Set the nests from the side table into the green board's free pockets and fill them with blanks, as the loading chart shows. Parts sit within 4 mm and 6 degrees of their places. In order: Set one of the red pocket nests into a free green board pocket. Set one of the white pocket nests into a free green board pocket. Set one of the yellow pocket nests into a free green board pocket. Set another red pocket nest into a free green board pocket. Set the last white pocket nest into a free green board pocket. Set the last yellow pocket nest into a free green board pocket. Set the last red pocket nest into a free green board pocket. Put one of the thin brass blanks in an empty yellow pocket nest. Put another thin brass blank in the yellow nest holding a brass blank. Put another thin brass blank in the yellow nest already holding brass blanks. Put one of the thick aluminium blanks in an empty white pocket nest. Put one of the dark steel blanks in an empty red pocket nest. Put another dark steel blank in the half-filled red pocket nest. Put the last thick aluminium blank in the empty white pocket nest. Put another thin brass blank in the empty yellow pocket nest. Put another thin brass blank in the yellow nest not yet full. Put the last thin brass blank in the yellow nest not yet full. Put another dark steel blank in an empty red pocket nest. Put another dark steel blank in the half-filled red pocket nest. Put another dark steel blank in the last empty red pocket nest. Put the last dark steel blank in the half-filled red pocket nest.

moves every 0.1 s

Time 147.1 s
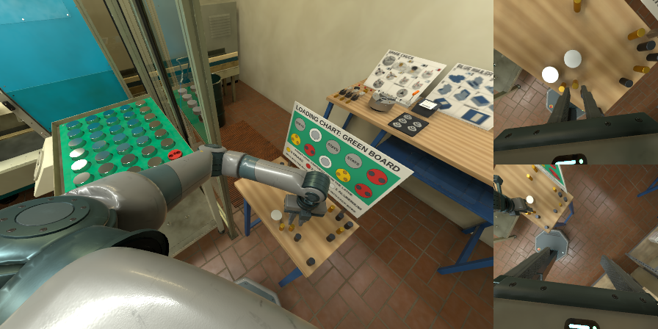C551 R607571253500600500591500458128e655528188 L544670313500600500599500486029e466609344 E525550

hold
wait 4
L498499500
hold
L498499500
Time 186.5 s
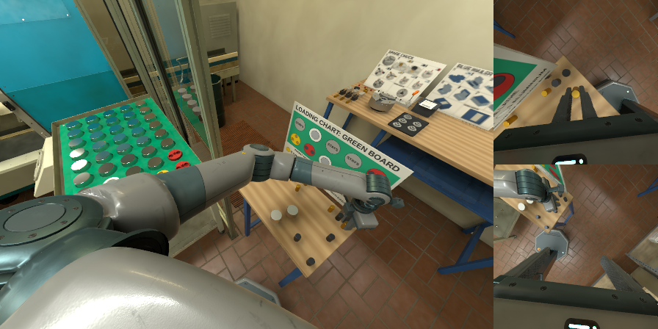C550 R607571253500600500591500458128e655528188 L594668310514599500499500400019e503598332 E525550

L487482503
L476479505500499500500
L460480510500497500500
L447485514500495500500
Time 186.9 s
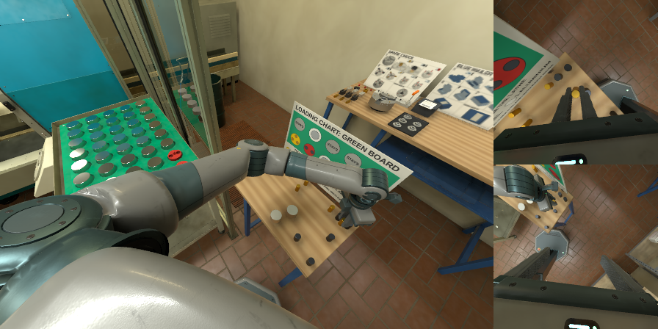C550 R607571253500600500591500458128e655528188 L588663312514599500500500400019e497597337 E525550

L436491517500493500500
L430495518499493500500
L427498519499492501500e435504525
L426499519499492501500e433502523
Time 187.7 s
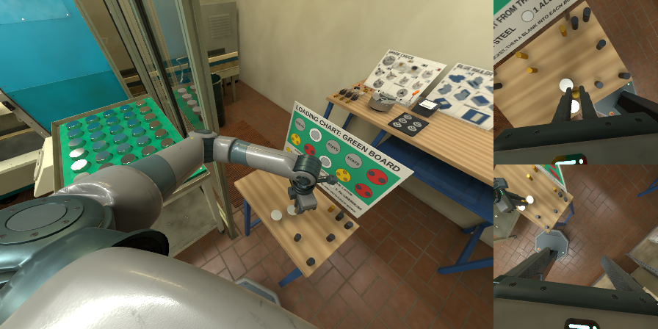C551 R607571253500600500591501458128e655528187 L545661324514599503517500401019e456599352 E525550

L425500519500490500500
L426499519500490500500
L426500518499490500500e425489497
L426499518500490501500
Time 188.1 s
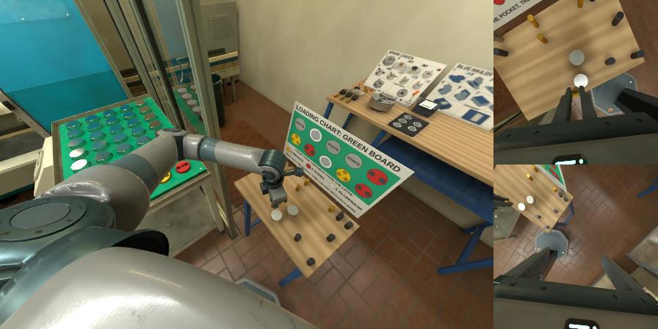C551 R607571253500600500591500458128e656528187 L525661329514599504527500404019e431598352 E525550

L426499517500490501500
L426499517500490500500
L425500516500490500500
L425499516500490500500
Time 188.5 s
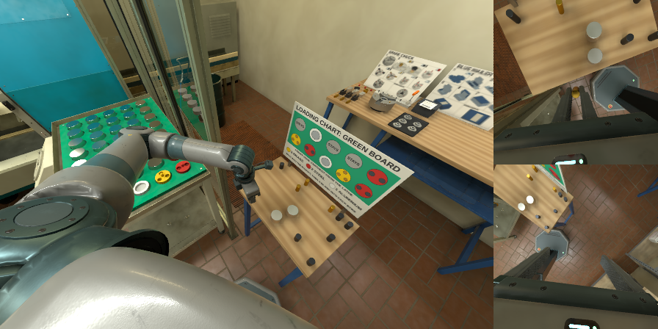C551 R607571253500600500591500458128e656528187 L501661335513599505537500407019e406593348 E525550

L425499514500490501500
L425499514500489501500
L426499512500489500500
L425499511500489500500e434461462
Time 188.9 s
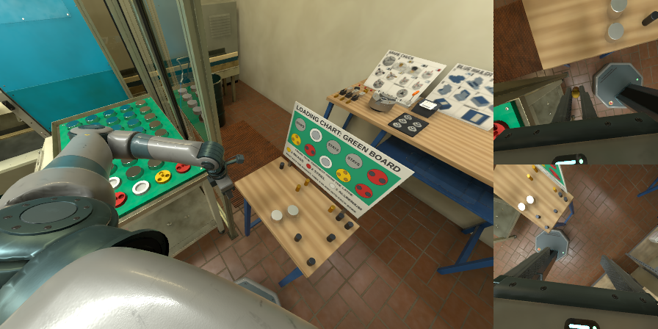C551 R607571253500600500591500458128e656528187 L475661341512599507549500413019e382584338 E525550

L425499510500490500500
L425499509500489501500
L425499507500489501500
L425499504500489500500
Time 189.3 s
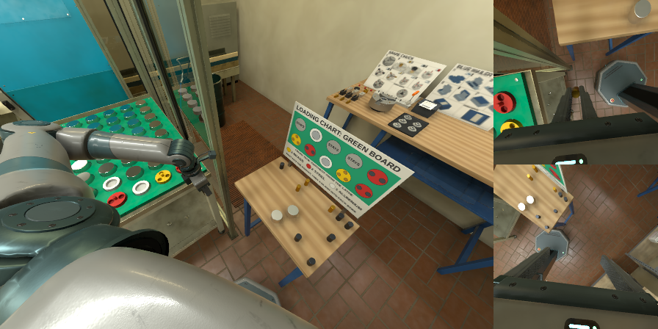C551 R608571253500600500591500458128e656528187 L454661344512599508558500419019e363571324 E525550

L425499501500490500500
L424499498500490500500
L425499496500490501500
L425499494500489501500
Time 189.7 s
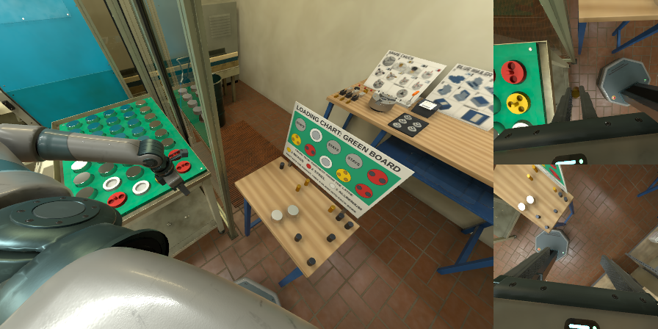C550 R608571253500600500591500458128e656528188 L427661345510599509568500427019e350555309 E525550

L425499492500489500500
L425498490500489500500e483457457
L425498488500490500500
L426498488500490500500
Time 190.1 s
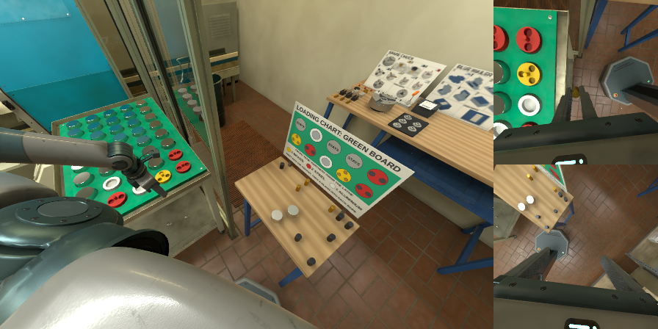C550 R608571253500600500591500458128e656528188 L403661342509599510576499436019e344541295 E525550

L426499486500490501500
L426499485500490501500
L426499485501490501500
L426498484501491501500e499475476
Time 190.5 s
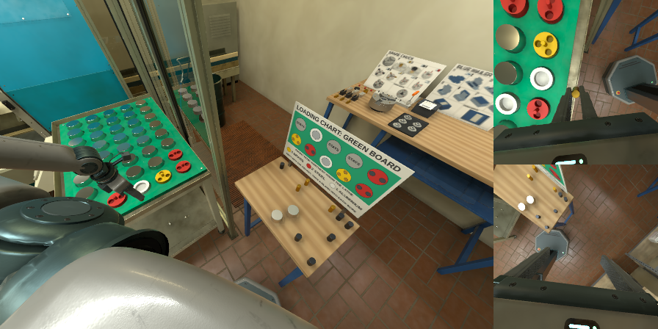C550 R608571253500600500591500458128e656528188 L382661338508599511582499443019e343529286 E525550

L426498483500491501500e499479478
L427498483500491500500e498486478
L426498483500491500500
L426499483500491500500
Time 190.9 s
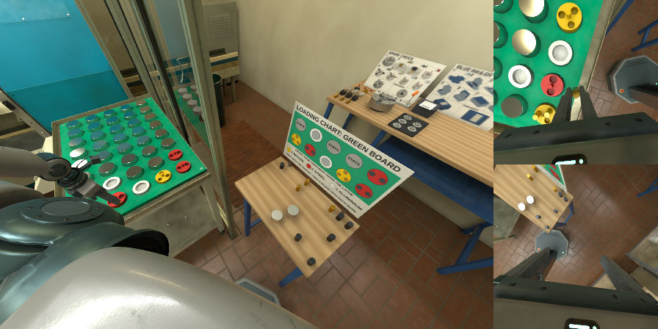C550 R608571253500600500591500458128e656528188 L356661333507599512588499453019e342524278 E525550

L426499482500492501500
L428500482501492501500
L431503482501493501500
L438508484500494501500
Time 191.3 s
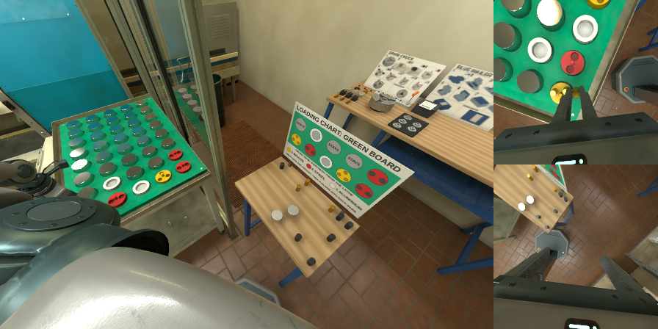C550 R608571253500600500591500458128e657528188 L332662328506599513592500461019e340527270 E525550

L451515487500496501500
L465520491
L480520494
L491517497
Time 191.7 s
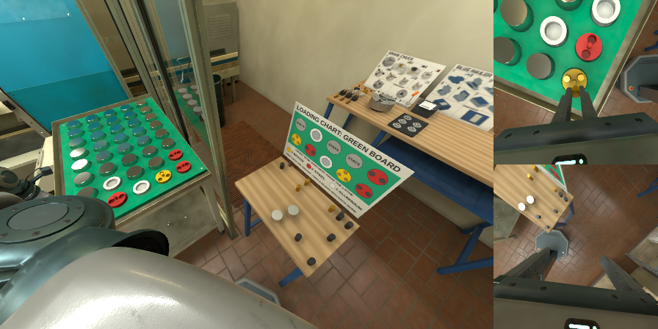C550 R608571254500600500591500458128e657528188 L320667325505599513593500464019e339535268 E525550

L497510498
hold
hold
hold
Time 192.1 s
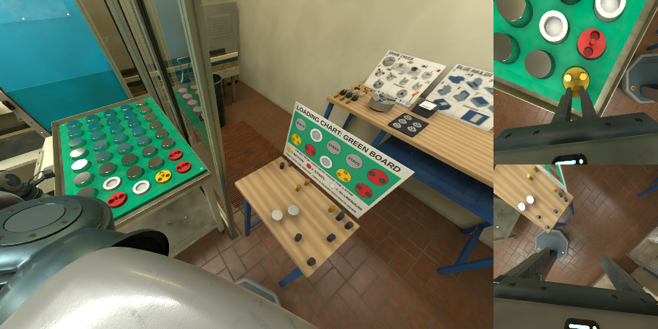C550 R608571254500600500591500458128e657528188 L318671324504599513594501465019e339537269 E525550

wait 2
L502499498500500499500
hold
L502499498
hold
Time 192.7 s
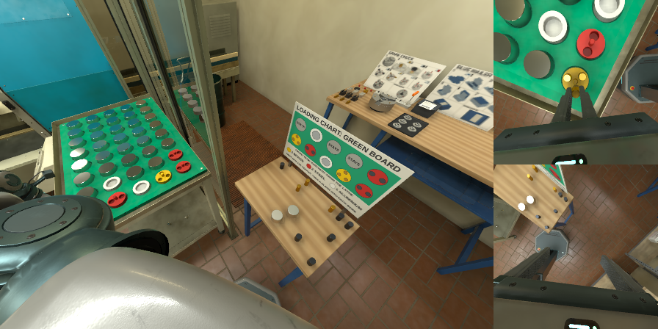C550 R608571254500600500591500458128e657528188 L319671324505599513594500465019e339537268 E525550

hold
L501501499
L501503499
L501505499
L501505499
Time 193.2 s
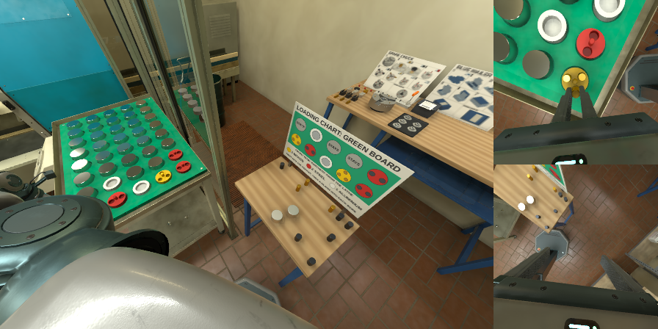C550 R608571254500600500591500458128e657528188 L319672324505599513594500465019e339538269 E525550

L501505499
L501504499
L501504499
L500504499
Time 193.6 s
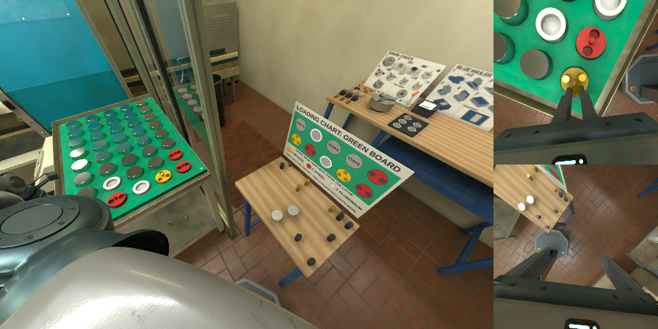C550 R608571254500600500591500458128e657528188 L319674324505599513594500465019e339539270 E525550

L500505499
L500506499
L501507499
L501507499
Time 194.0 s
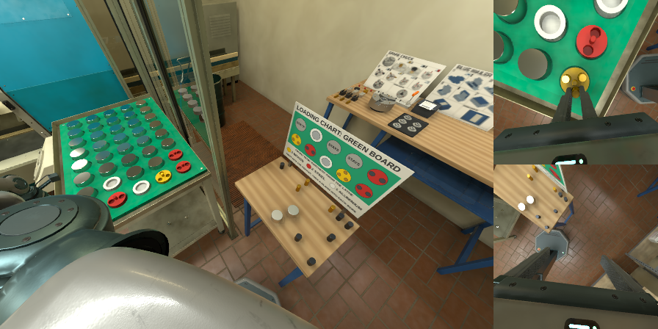C550 R608571254500600500591500458128e657528188 L319676324505599513594500465019e339541271 E525550

L501506499
L501505499
hold
hold
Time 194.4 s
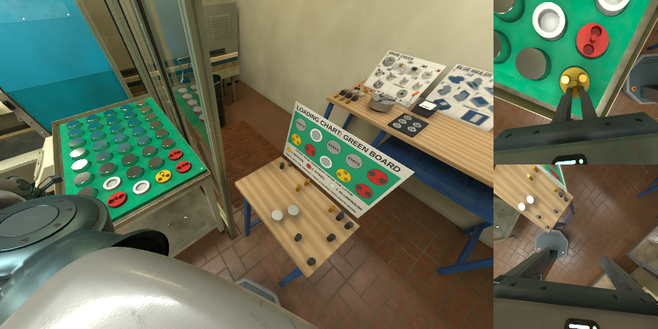C550 R608571254500600500591500458128e657528188 L319678324505599513594500465019e338542272 E525550

hold
hold
L501502499500500500515
L501502499500500500509
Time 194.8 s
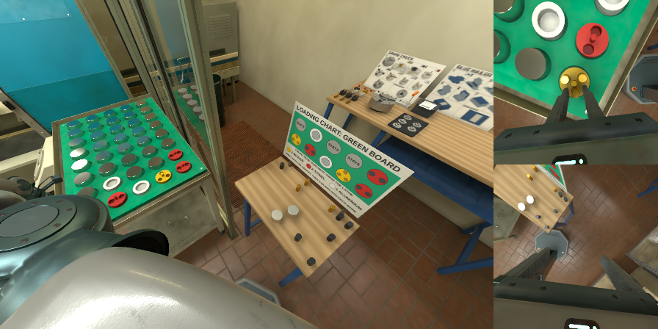C550 R608571254500600500591500458128e657528188 L319678324505599513594500465034e338542272 E525550

L500500499
L500494499
L500488498
L501478498
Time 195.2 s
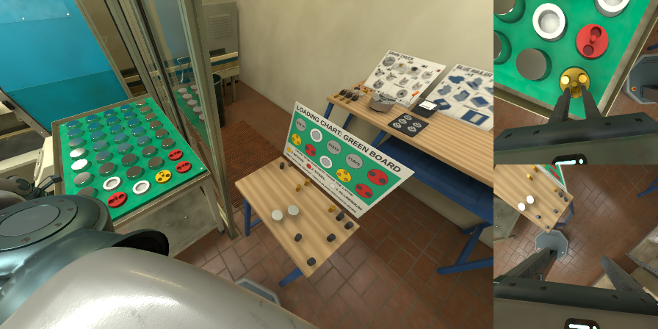C550 R608571254500600500591500458128e657528188 L319677324505599513594500465028e339542272 E525550

L502470498
L511467501
L522470504500501500500
L538477507500503500500
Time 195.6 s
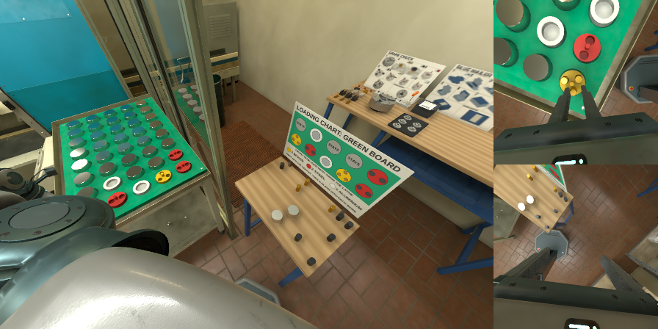C550 R608571254500600500591500458128e657528188 L322668325505599513594500465028e339534269 E525550

L552484510500505500500
L563491513499506500500
L570495514499508500536
L573498514499509500500
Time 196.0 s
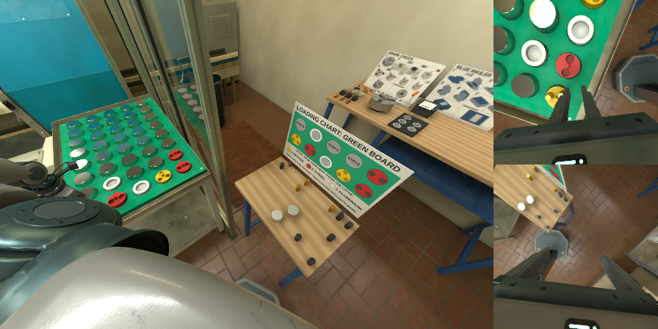C550 R608571254500600500591500458128e657528188 L339664329505599512591501459028e341526275 E525550

L575499513499509500500
L575499513499509499500
L574499513499509500500
L574499513499510500500
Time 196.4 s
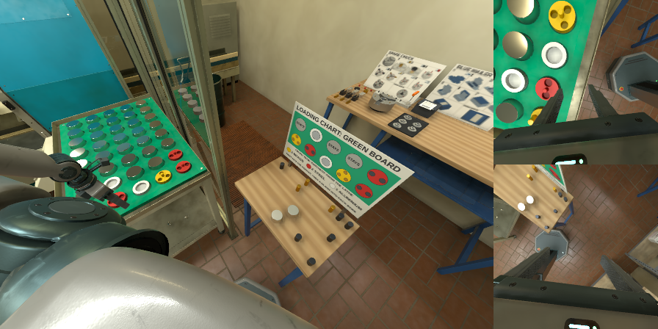C550 R608571253500600500591500458128e656528188 L366664334505599509586500449064e343526284 E525550

L574499513499510500500
L574499513499510500500e500531520
L573499513500510500500
L573498512500511501500
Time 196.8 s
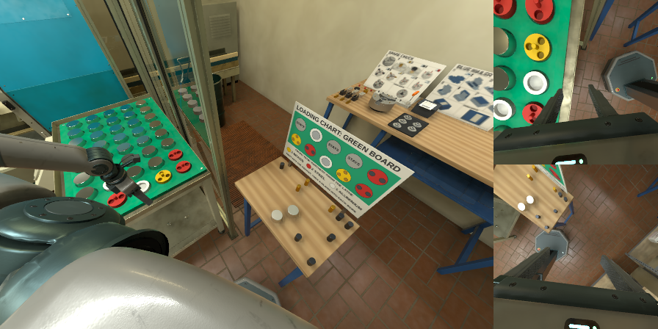C550 R608571253500600500591500458128e656528188 L390664338506600507579500439064e344534291 E525550

L573498511499511501500
L574498509499511501500
L574499508499511501500
L574499507499511501500
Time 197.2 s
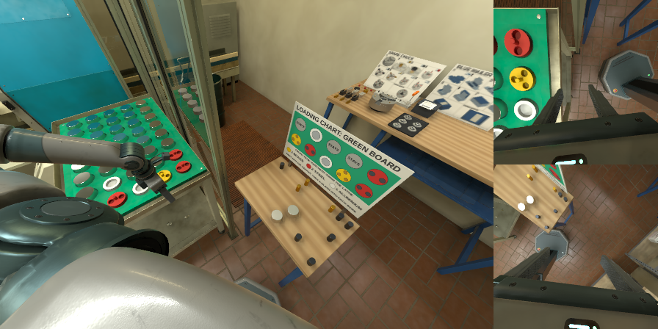C550 R608571253500600500591500458128e656528188 L411664341505600506572500431064e347548302 E525550

L574499505499511501500
L574499504499511501500
L575499500499511501500
L575499497500511501500
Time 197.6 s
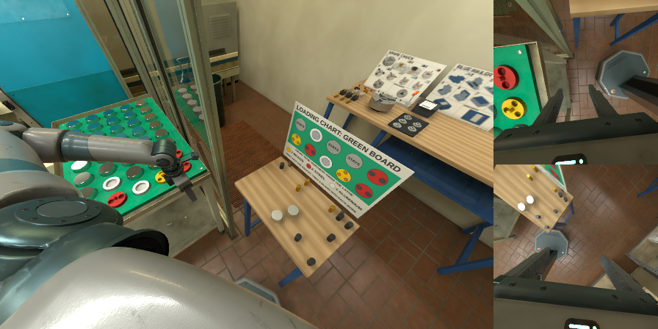C551 R608571253500600500591500458128e656528188 L437664343505600503562500421064e356565317 E525550

L574498494500511501500e550547547
L574498490500511501500
L573498488499511501500
L573499487499511501500
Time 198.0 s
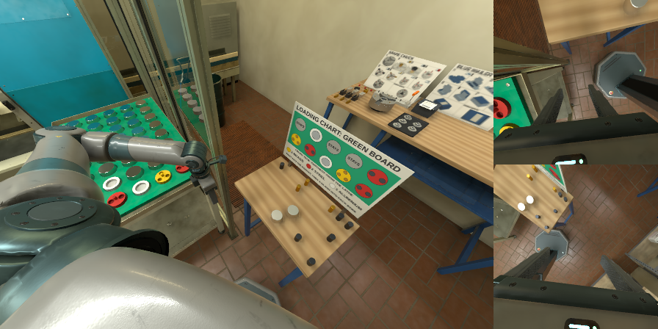C551 R608571253500600500591500458128e656528188 L461664340504600502552500414064e373580331 E525550

L573499486499511501500
L573499485499510501500
L573499484500510501500
L573499484500510501500
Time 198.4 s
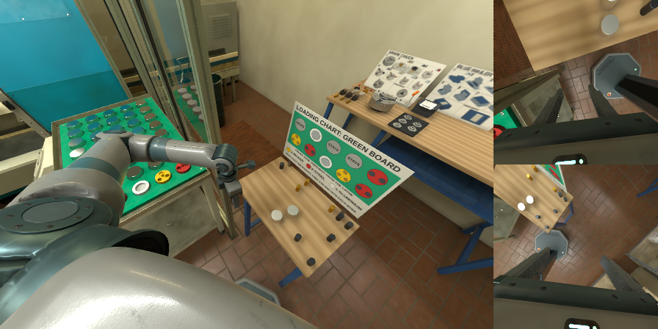C551 R607571253500600500591500458128e656528187 L485664336502600501542500409064e396592343 E525550

L573499484500510501500e582522524
L572499483500509501500
L572499483500509501500
L570500483500509501500
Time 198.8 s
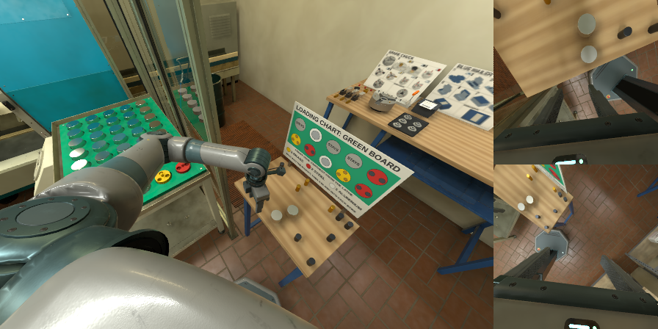C551 R607571253500600500591500458128e656528187 L508664331501600500532500405064e422599349 E525550

L567502484500508501500
L558507486500506500500
L547512488500504500500
L530514492
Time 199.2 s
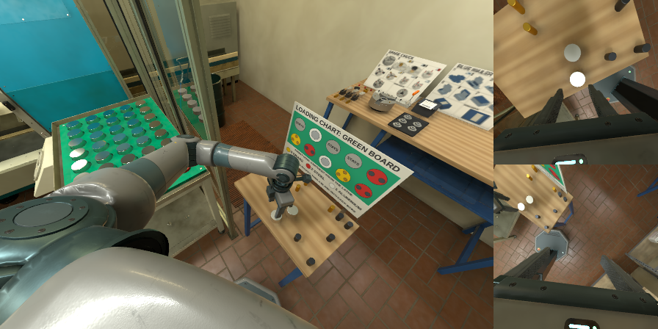C551 R607571253500600500591500458128e655528187 L526667327499600500525500403064e443603350 E525550

L517513495500501499500
L506509498
hold
hold
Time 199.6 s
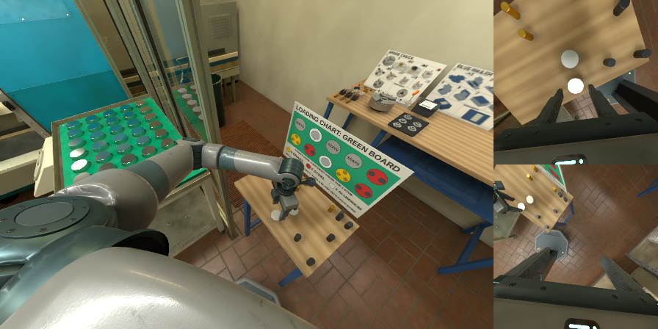C551 R607571253500600500591500458128e655528188 L529670326500600500525500403064e448605349 E525550

hold
hold
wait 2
L497500500
hold
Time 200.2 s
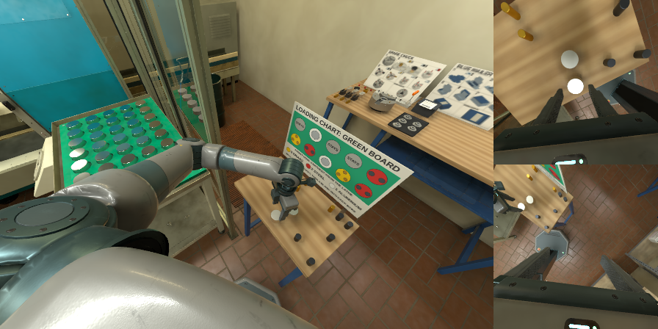C551 R607571253500600500591500458128e655528187 L529670326500600500525500403064e448606349 E525550

hold
hold
L498504499
L498511499
